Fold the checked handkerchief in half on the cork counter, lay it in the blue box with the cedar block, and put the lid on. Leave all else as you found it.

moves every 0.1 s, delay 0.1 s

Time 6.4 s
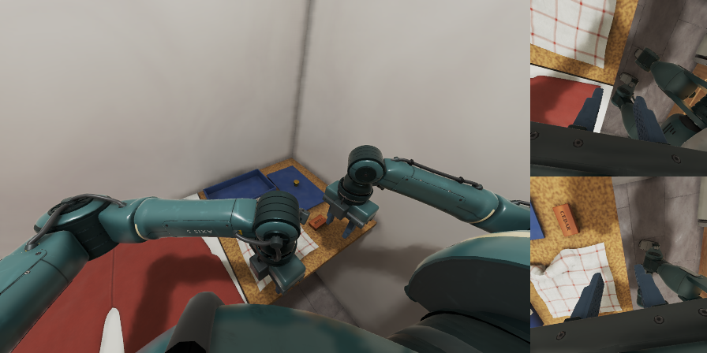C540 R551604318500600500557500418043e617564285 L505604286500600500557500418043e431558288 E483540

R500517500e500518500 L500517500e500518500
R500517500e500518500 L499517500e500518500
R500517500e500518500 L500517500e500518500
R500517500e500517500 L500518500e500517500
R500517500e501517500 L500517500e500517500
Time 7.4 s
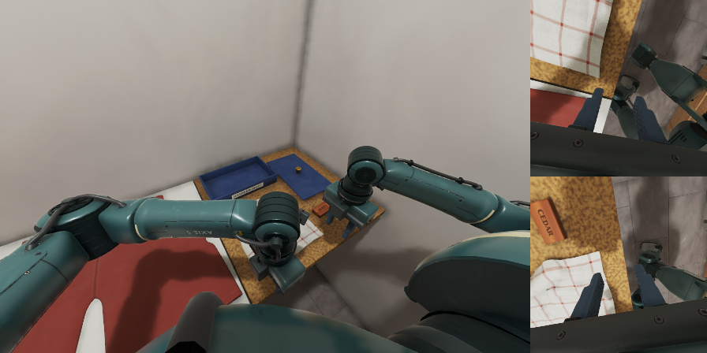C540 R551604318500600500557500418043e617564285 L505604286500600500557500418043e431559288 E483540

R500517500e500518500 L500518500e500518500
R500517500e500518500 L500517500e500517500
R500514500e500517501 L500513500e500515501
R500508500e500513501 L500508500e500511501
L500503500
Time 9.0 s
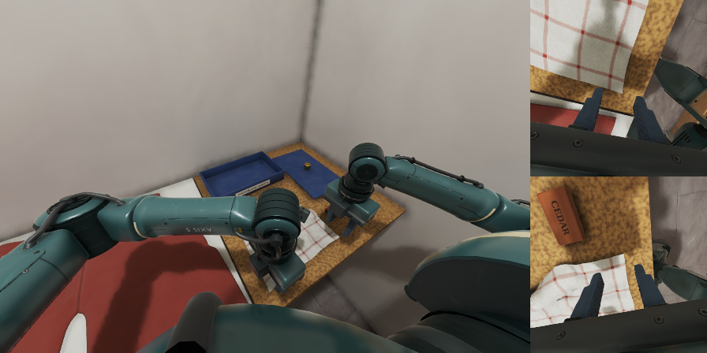C540 R551603318500600500557500418043e617562285 L505603286500600500557500418043e431557288 E483540

hold
hold
hold
hold
hold
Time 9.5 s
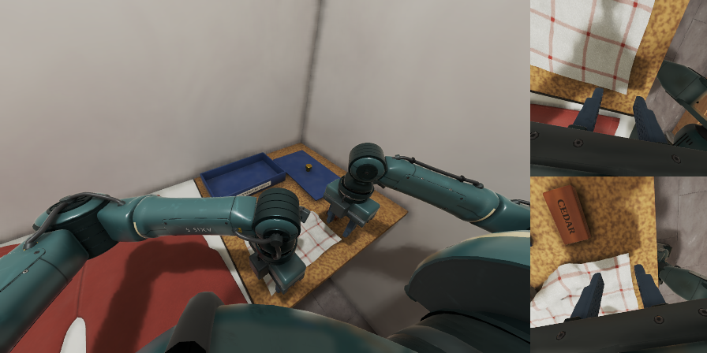C540 R551603318500600500557500418043e617562286 L505603286500600500557500418043e431557289 E483540

R500502500 L500502500
R500505499 L500506500
R500510498500501500500 L500510500500499500500
R500515498501502501500 L500515499
R501518498501503501500 L500518499501498501500
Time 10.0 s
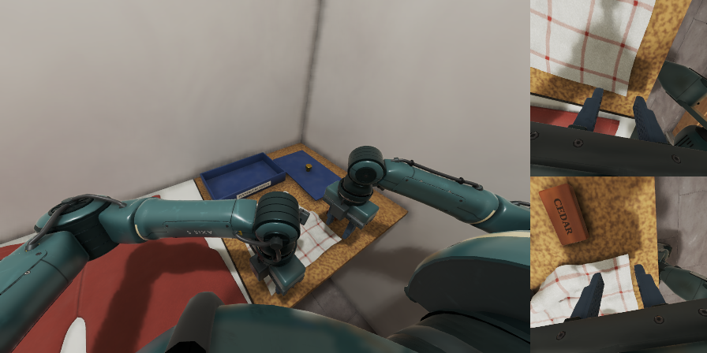C540 R551605317500600500557500417043e617563285 L505605286500600500557500418043e431558288 E483540

R501519497501503500500 L501520499
R500518497501503500500 L501518499501499500500
R500514497 L500514500501499500500
R500510498 L500510500
R500507500 L500507500
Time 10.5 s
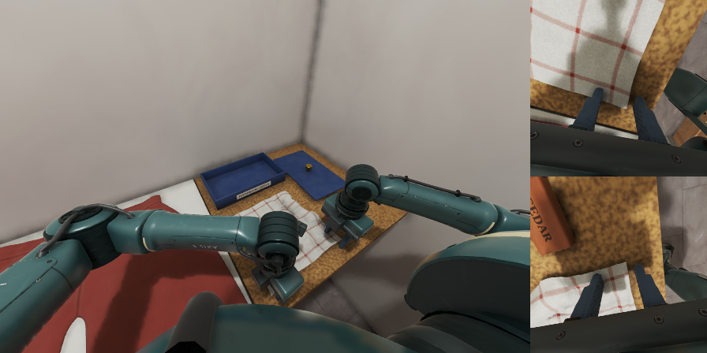C540 R551614316499600502552502415043e619564282 L505614286499600502559502419043e431562287 E483540

R500506500 L500506500
hold
hold
R500505500499500500497 L500506499500500500497
R501504499 L501505499
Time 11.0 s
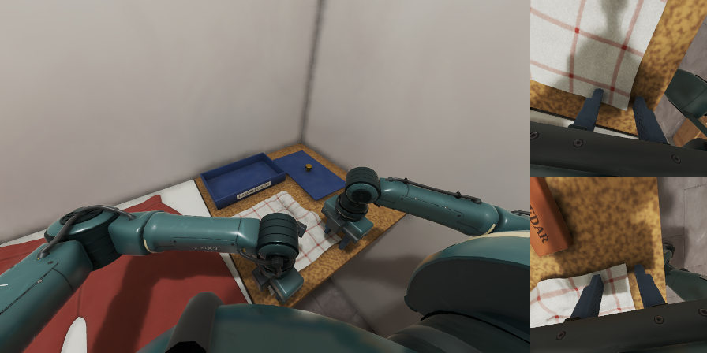C540 R551615316499600502552503415040e619564282 L506615286499600502559502420042e431562287 E483540

R502504498499500500497 L501504498499500500500
R502504497 L501504498499500500497
R502504497499500499497 L501503497
R503504496 L502503496499500500497
R503504496499500500497 L503503496
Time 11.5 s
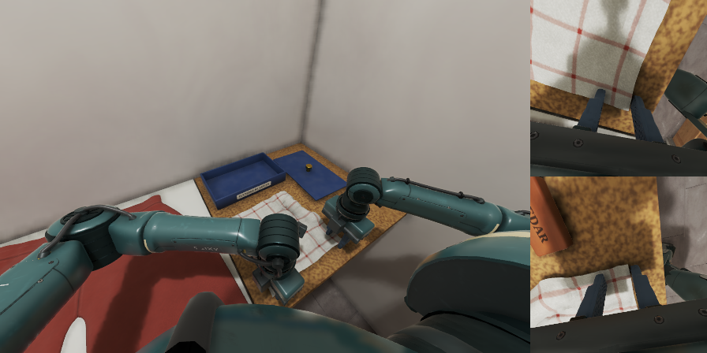C540 R551615316499600503552503415034e620563281 L506615286499600502560502420034e432562287 E483540

R503504495 L503503496499500500497
R503504495498500499497 L503504495
L502504496499500499497
R503504496499500499497 L503504496
L502503497499501500497
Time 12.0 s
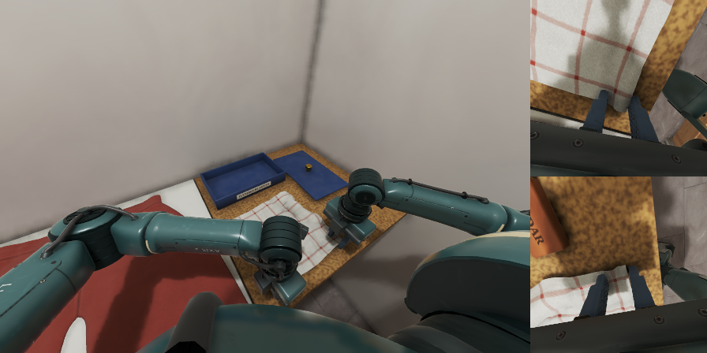C540 R552615315499600503552503414026e621561281 L506615285499600502560502420028e432562287 E483540

R502504497498500499497
L501504497499500499497
R502504498499499499497
L501504498498500500497
R502504498498500500497
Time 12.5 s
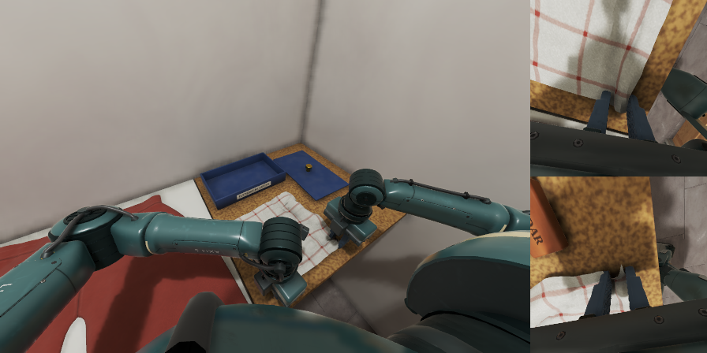C540 R552615315499600503552503415020e621561280 L507615285499600502560503420020e433562287 E483540

L501504498499500500497
R501504498498500499497
L501504497499501499497
R501504497499500499497
L501504497498500500497
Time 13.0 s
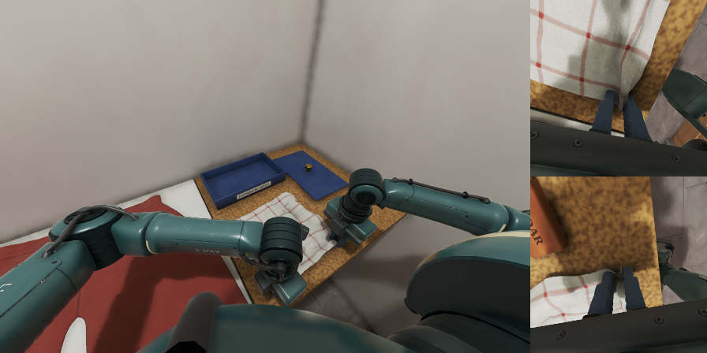C540 R552615315499600502552503415012e621561281 L507615285499600503560503420015e433562287 E483540

R502504498499500500497 L501504498498500500500
L501504498499500499497
R502505498498500499497
L501504497498501500497
R501505499499500499497
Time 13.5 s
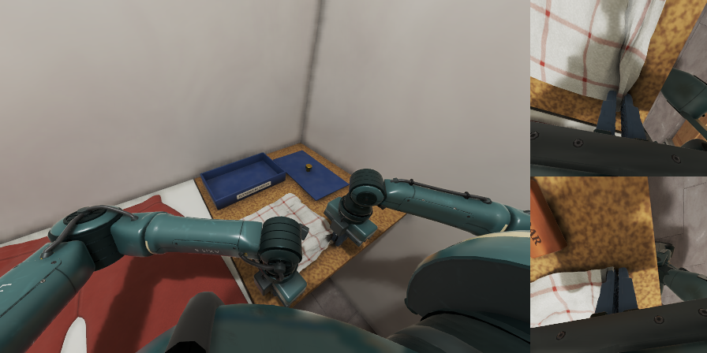C540 R552615314499600502552503415003e621561281 L507615285499600502560502420005e432562287 E483540

L500504500499500500497
hold
hold
R501499500 L500499500500500500507
R500493500499500500507 L499492501
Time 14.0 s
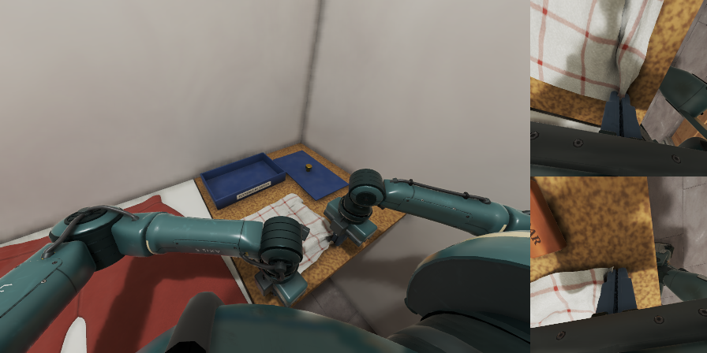C540 R552615314499600502552502415002e621561281 L507615284499600501560501420002e433563287 E483540

R498482503501500501500 L498481503501500501500
R497472506502499501500 L497472506502501502500
R495465509503499502500 L496466510503502503500e501470508
R493462511504500503500 L494462513504502503500e500460508
R492461514505500503500 L492460516505502504500e500455506
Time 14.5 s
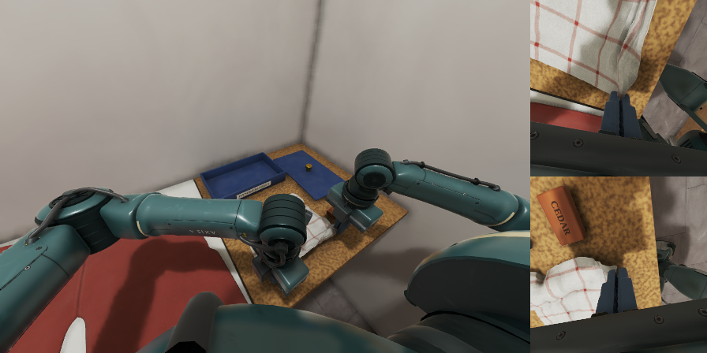C540 R550601317497600505552506415002e620559283 L505601288497600505558506419002e433554289 E483540

R491461516506499504500 L492461517505502504500e499454504
R491462516506499504500e493494516 L492462518506502504500e499453502
R491461516506499504500e494485517 L491460518506502504500e498453498
R491460516506500503500e493482516 L492460517505501504500e498453493
R491460514505500503500e493481516 L492460516505501504500e499458492
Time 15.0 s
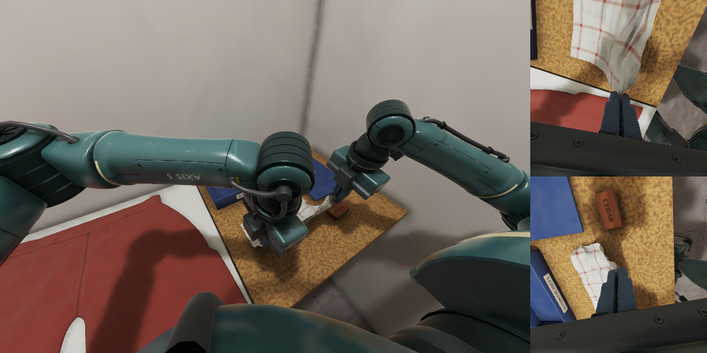C540 R546579326490598516553519417002e617555291 L501579297490598516554519418002e432529291 E483540

R492460512504500503500e493478515 L493460514504501503500e498467492
R494459511e492476514 L494459511503501502500e498464488
R495460509501500501500e491476514 L495461509e498467488
R495464507e490479513 L496464508e498472488
R494477508e492485510 L495477508e497480490
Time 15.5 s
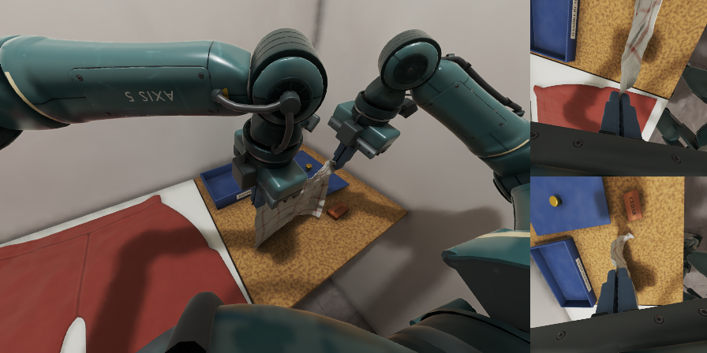C540 R542555332487597521552525418002e611541301 L497555304486597521552525419002e431506284 E483540

R494493509e494492506 L494493509e496490494
R493511512e498499502 L493511511e494502500
R491525514500499500500 L492525514
R489532518498499499500 L489533518498500499500
R487533522497500498500 L486533522497500498500
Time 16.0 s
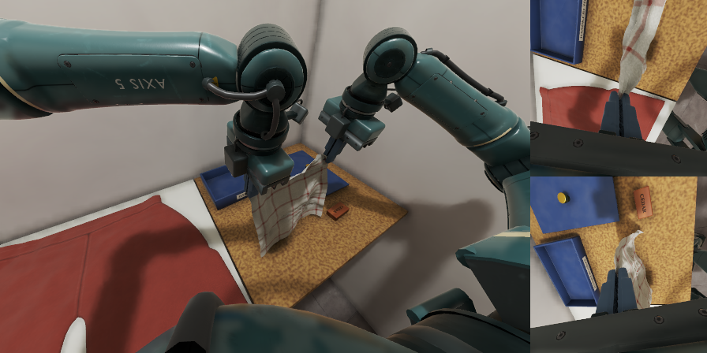C540 R538560338487597520553524418002e609540303 L494560309486597521552525418002e428506283 E483540

R484531525496501497500 L483531526496500497500
R481528528495500497500 L482528528495500496500
R481526529494500497500 L481526529494500496500
R481526529494500496500 L481526529494500496500
R481527530495500496500 L481526530494500496500
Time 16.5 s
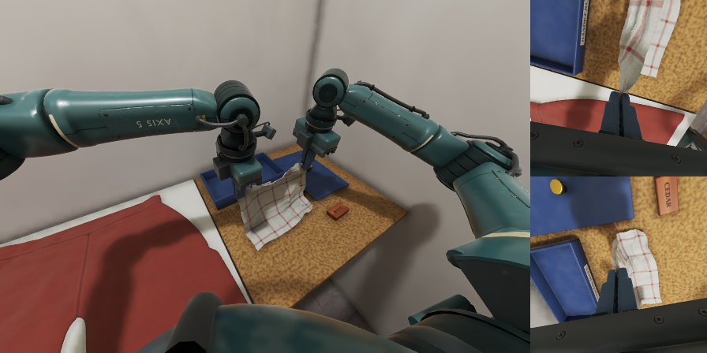C540 R529576352493599510553512416002e597547312 L484576324492599511553513417002e421518286 E483540

R481526529495500496500 L482526529494500496500
R483523526495500497500 L484523526495500496500
R486519522496500497500 L486519522496500497500
R490513517497500498500 L490514516498500498500
R493508510 L494509510499500499500
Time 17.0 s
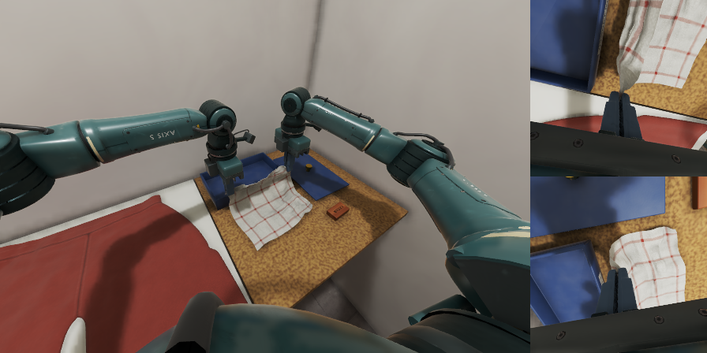C540 R520589366500600500554500416002e579550320 L475588338499600501554501416002e420529288 E483540

R497503505500500500500 L497504504
L499501501
hold
hold
hold
R502501497502500501500 L503501497502500501500
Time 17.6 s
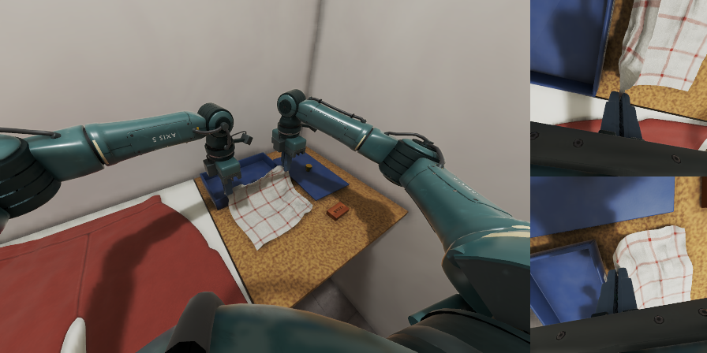C540 R519590368500600500554500416002e576551321 L474590340500600500554500416002e420531288 E483540

R504503495505499503500 L506502492504499503500
R508506491508498506500e529504489 L511505486508498506500
R511508486511497508500 L515508482512497508500
R515511481514497510500 L518511478515497510500
R517514479516497511500 L520513475516497511500
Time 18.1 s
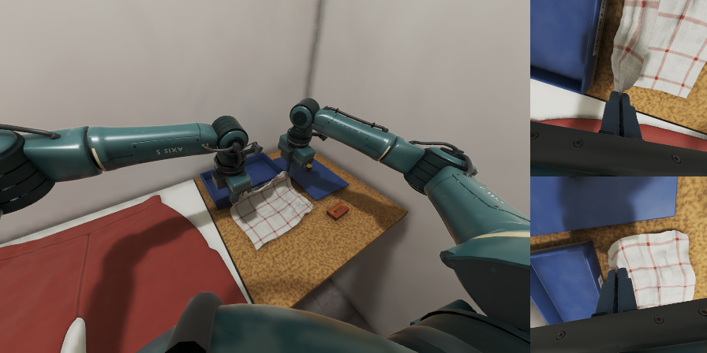C540 R524594362488598517556521420002e593554313 L480594332487598518556522420002e422528288 E483540

R517516477516498512500 L521516474515498511500
R516518476515499511500 L519518475514499511500
R515518478512499509500 L517519478512499509500
R514519480510499507500 L515519480510499507500
R512518483508500506500 L513518483508500506500
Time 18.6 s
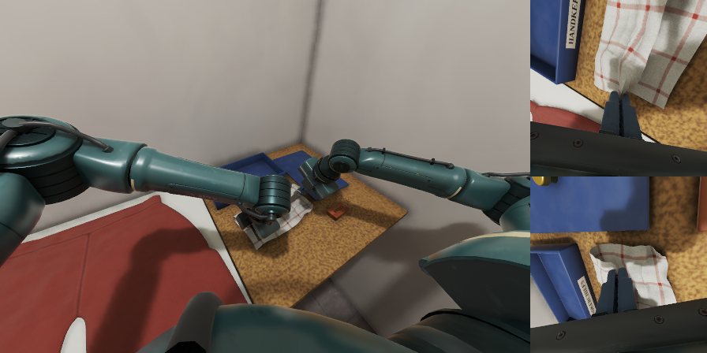C540 R532603351471587539552549429002e613555296 L490602320471587539552549430002e435527291 E483540

R509516485505500504500 L511516486506500504500
R507513488503500503500 L508514489504500503500
R506512491503500502500 L506512492
R505509494 L505508494501500501500
R503505496501500501500 L503505496
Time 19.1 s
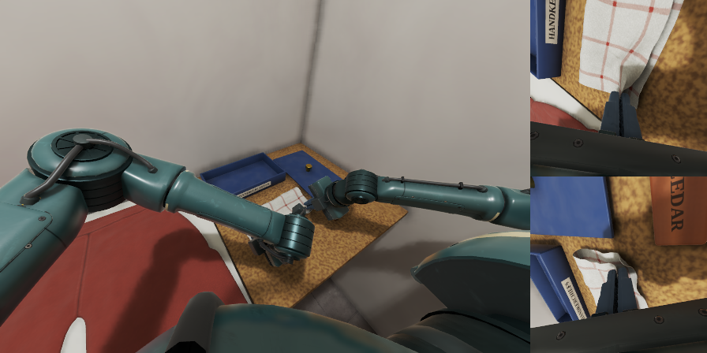C540 R536611344466582547548558434002e621551285 L495610314466582546548558434002e446532292 E483540

hold
hold
hold
R500500500500500500514 L501500500501500500514
hold
L500500500
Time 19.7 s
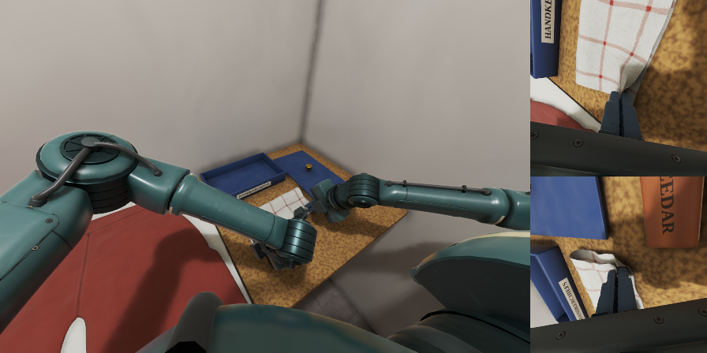C540 R536611343465581547548559434004e622551284 L495611313465581547548558435003e448533292 E483540

hold
R501498499499500499500 L501498499499500500500
R503494498498500498500 L502493497497500499500
R503489498496500496500 L502488497495500496500
R501485499492500494500 L501485498492500494500
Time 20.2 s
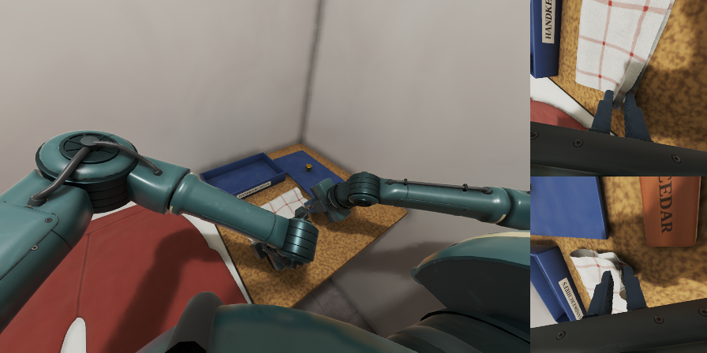C540 R537610343467583545549556433016e621550285 L496609312466583545549556433016e446531292 E483540

R496484504488500492512 L497485505489500492512
R490487512486500490500 L491486513486500489500
R484491521484500488500 L485490522484500488500
R478494528482500487500 L480495529482500487500
R476497530483500487500 L479498531483500487500
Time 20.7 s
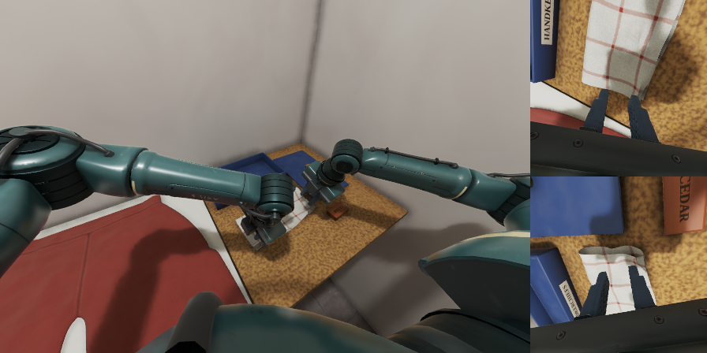C540 R534603348481595526556533424028e611555298 L492602317481595526556532424028e432530291 E483540

R478499527485500488500e446500538 L480499528486500489500
R484499521489500491500 L485499522489500492500
R490499515493500494500 L490499515493500494500
R495500508496500497500 L494500509496500497500
R497500503
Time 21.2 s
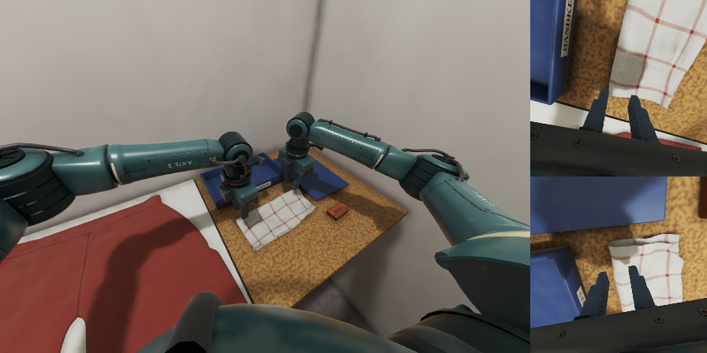C540 R524602360499600501559501420028e585556316 L483601331499600502559502420028e422536289 E483540

hold
hold
hold
R501503500 L500502500
R501507500499501499500 L500507500499501499500
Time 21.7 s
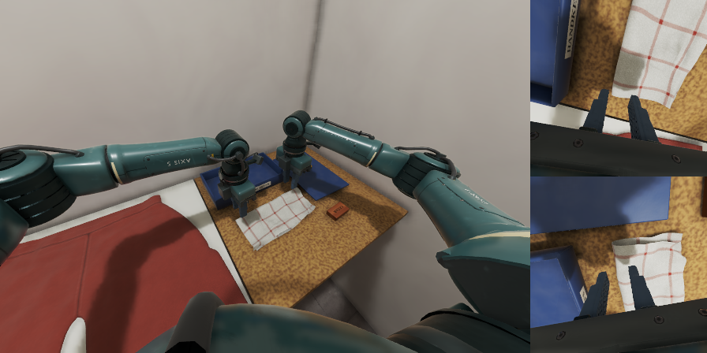C540 R523602361500600500560500420028e583556317 L483602332500600500559501420028e422537289 E483540

R502513500 L500514500
R502519500499501499500 L499519500498501499500
R503522500498502499500 L499522500498501499500
R503522500498502499500 L499522500498501498500
R503519500498501499500 L499519500
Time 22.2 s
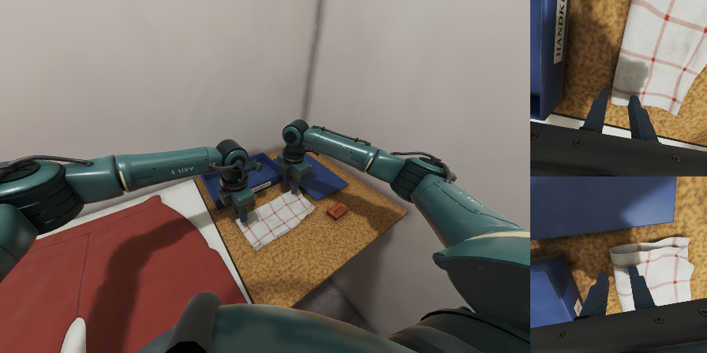C540 R524611361502600497557497418028e582560316 L482611332502600497558497419028e422543289 E483540

R502515500 L499515501499501499500
R501511500 L500511500
R501509499499500499500 L500509500
hold
hold
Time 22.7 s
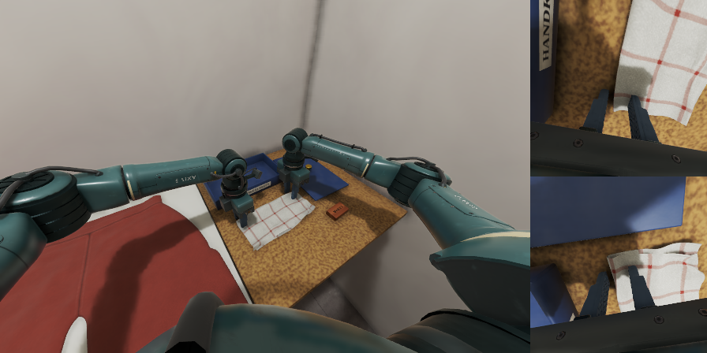C540 R524615362502600497557496418028e582561317 L482615333503600497557496418028e423545290 E483540

R501508499499500500497 L501508499499500500497
R502507498 L501506499
R503506497499500499497 L502505498500500500497
R503506497499500499497 L502505497
R503505496 L502505497500501500497
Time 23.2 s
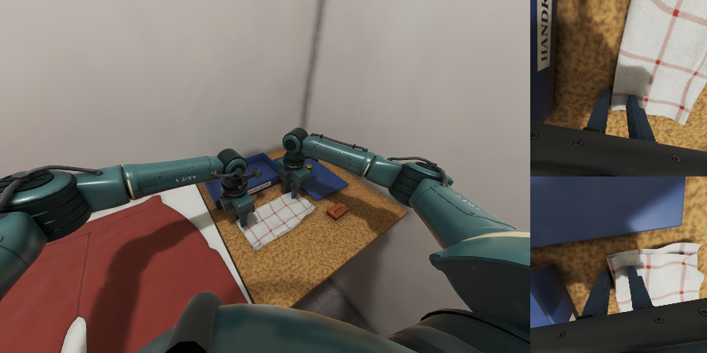C540 R525615361502600498557497418024e583561316 L482615332503600497557496418023e423545289 E483540

R503505496499501500497 L502505497
R503505497 L502505497499500500497
R503505497499500500497 L503504496
R503505497 L502505497500500500497
R502506498499500500497 L502505498500500500500
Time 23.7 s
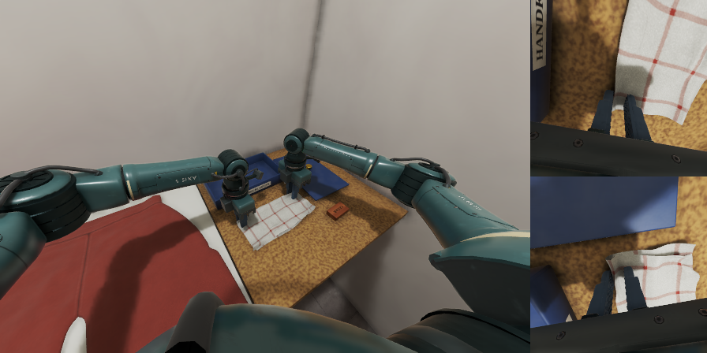C540 R526615360502600497556496418016e584561316 L483615331503600496557496418017e423545289 E483540

L501505499500500500497
R502505498499500499497
L500505499499500500497
R502505499499500500497
L501505498499500500497
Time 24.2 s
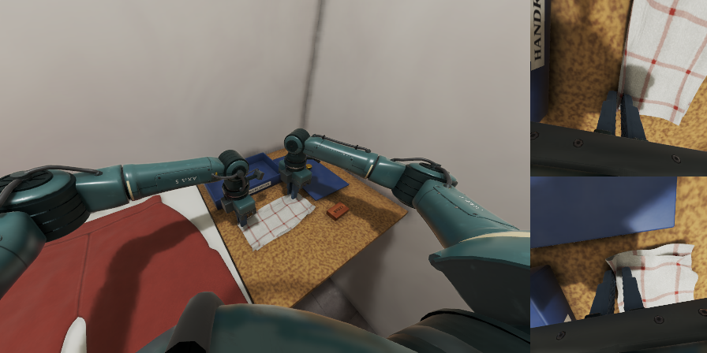C540 R526615360502600497557496418012e584561316 L483615331503600497556496418008e423545289 E483540

R502506498499500499497
hold
R502506499
L501505498499500500497
R502506500499500500497 L501504498
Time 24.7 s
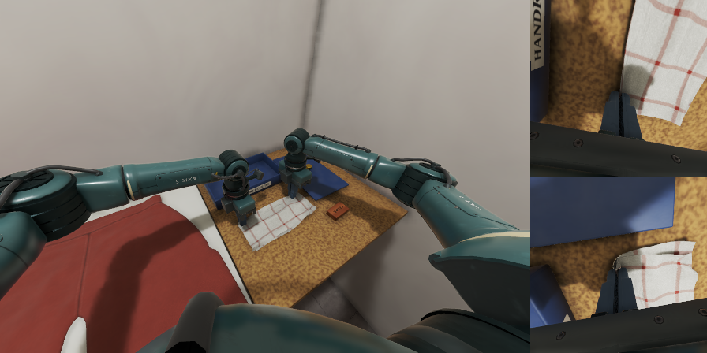C540 R526614360503600497557496418002e584561316 L483615331503600497556496418002e423545289 E483540

R502502500 L501501498
R501497500 L501495498499500500507
R501487501500500500507 L499485500500499500500
R500477502 L498476501
R497471505502500501500 L496471505502500502500
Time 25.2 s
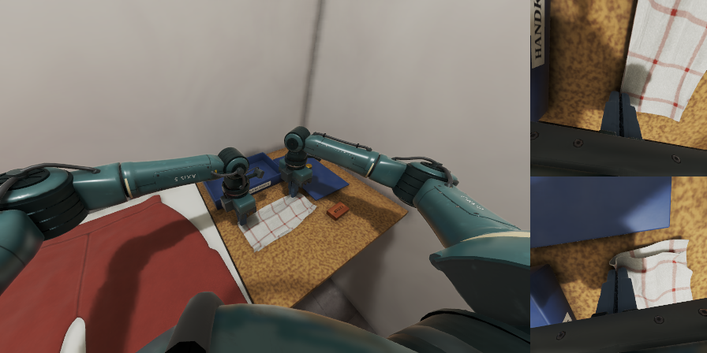C540 R526612359503600496557495418002e584560315 L483612330503600496557495418002e422543289 E483540

R493471509504501503500 L492471510504501503500
R488475515507502505500 L487475517506502505500
R484481521509502506500 L482481523509502506500
R481488526510502507500 L479488528511501507500
R479494528511501507500 L477494531511501507500
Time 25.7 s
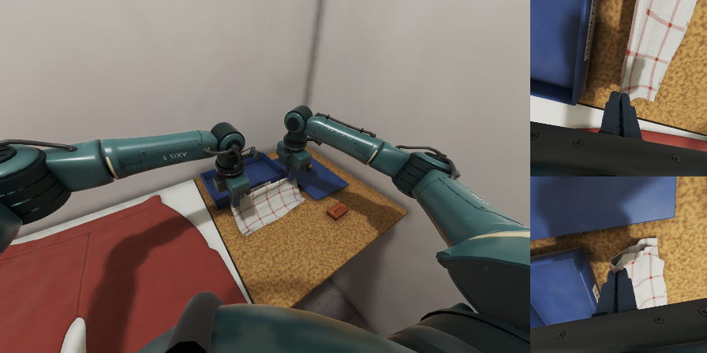C540 R521598366496600506555507417002e583556318 L478598337496600506555507417002e421534289 E483540

R479501530510501506500 L477501532510501507500
R479508530509501505500 L478508531508501506500
R480515530508501505500 L480514530507501505500
R481518530507500504500 L481518530506500504500
R482519529506500503500 L482518529506500503500
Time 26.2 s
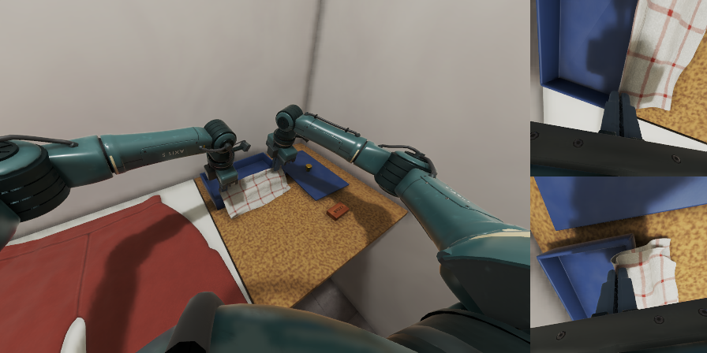C540 R510600382485596523551527418002e574557320 L466599354485596522552527419002e422534289 E483540

R483518527505500503500 L483517527506500503500
R484515524505500503500 L485514524506500503500
R485512523506500504500 L485511523505500504500
R487509520505500503500 L487509521505500503500
R489507517504500502500 L490507518504500502500
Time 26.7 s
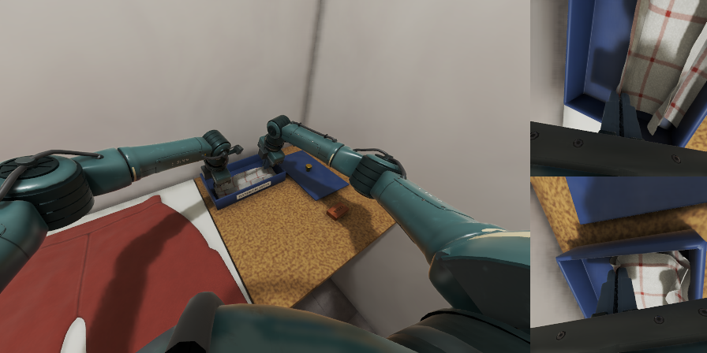C540 R500608397479592533549539422002e559560322 L456608370479592533550539422002e428541290 E483540

R492504513503500502500 L492505512503500502500
R495503509502500502500 L495503508
R497502504 L497501504502500501500
R499501501501500500500
R500500500 L500500500
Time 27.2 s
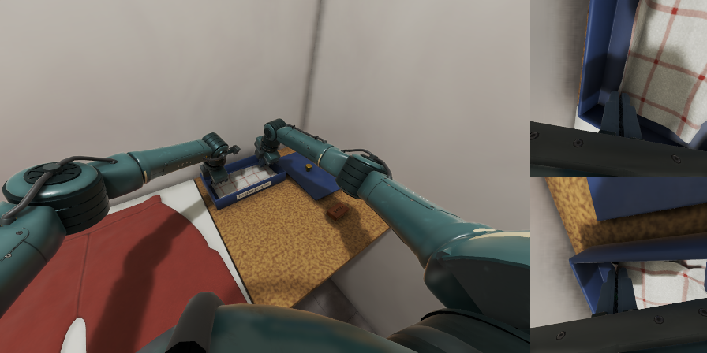C540 R497610402476590536548543424002e554560322 L453610375476590536549543424002e431543291 E483540

hold
R500500500500500500520 L500500500499500500520
hold
L500500500500500500500
hold
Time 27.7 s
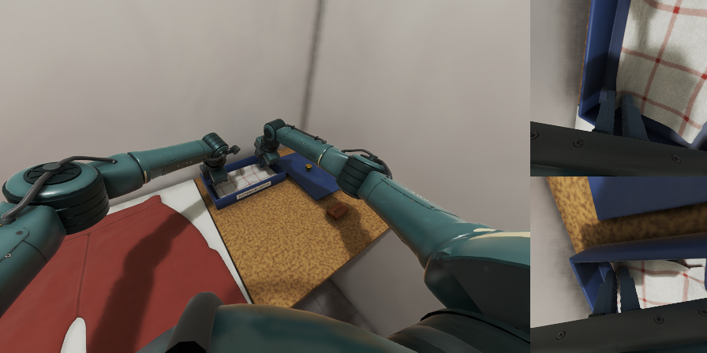C540 R497610403477590537548543424011e554560322 L453610375476590536549543424016e431543291 E483540

hold
R501497498 L501496499
R503490496 L503490496
R505480493e516492502 L504480492
R508471489 L506471488
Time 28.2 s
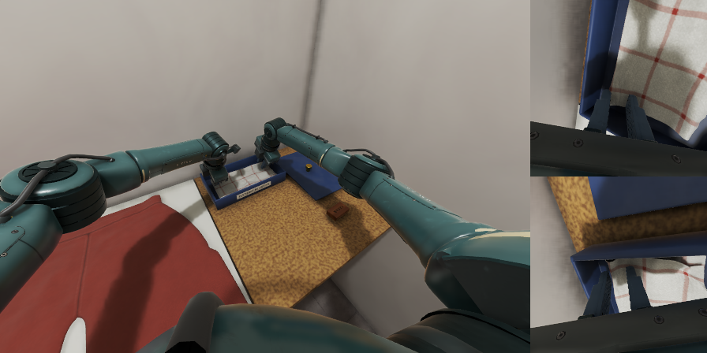C540 R497608402477590536548543424022e556560322 L453608374476590537549544424022e430541291 E483540

R513469483500501497500 L505467480499500499500
R519471477501501494540 L503467472498500499500
R525478472500501491540 L498472464497500498500
R530487468499501489540 L495478459496500497500
R534494466497501487536 L492483454495500497500
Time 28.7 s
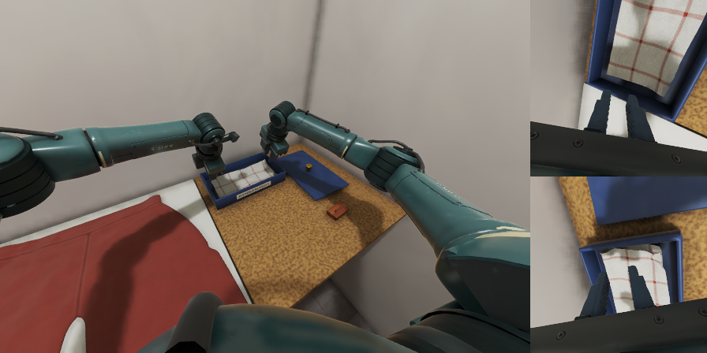C540 R507593389486592538551539423036e574554321 L455590359478591534549541423022e414528285 E483540

R536498465496501487500 L490485451494500497500
R536499464494501488500 L489486450494500497500
R536499464492501489500 L490487451494500497500e471487478
R536499464491501491500 L490487451494500497500
R536499463491501493500 L489487450494499497500
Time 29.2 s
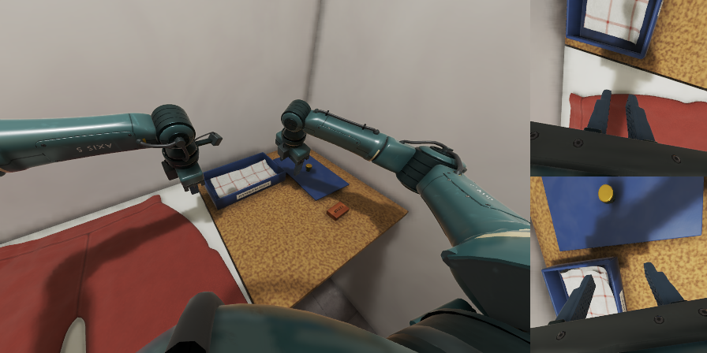C540 R525591372506595530556522420068e585552317 L450583335483595527551532420022e400522276 E483540

R536501463491500494500 L489487450495499497500
R536503464491500496500 L490488450496500498500
R537506463492500498500e535493477 L490490450496500498500
R536509464494500499500 L490492451
R533510467495500500500 L490493455e482495472
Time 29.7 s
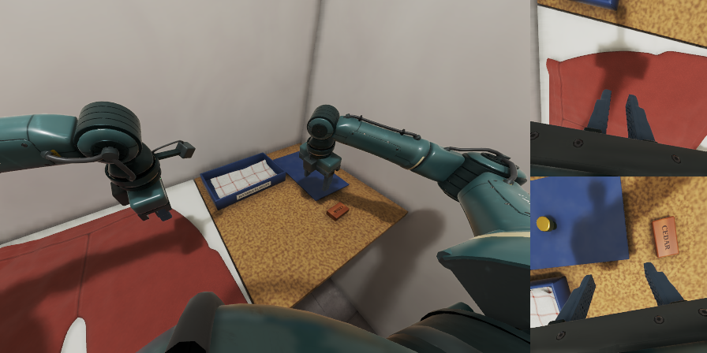C540 R544592352514598516557505418068e602550308 L444576308488597520552523418022e386519261 E483540

R528509471496500500500 L492494461e486494475
R521507479 L495496471
R513505487498500500500 L496498481
R507503494 L498500490
hold
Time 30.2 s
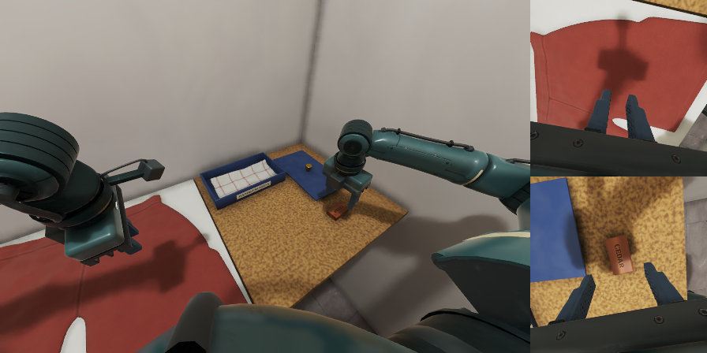C540 R558596338514598511557500418068e615547295 L440573290488597519553523418022e378517249 E483540

L500500500
hold
R500500500500500500493
R501503500
R502508501
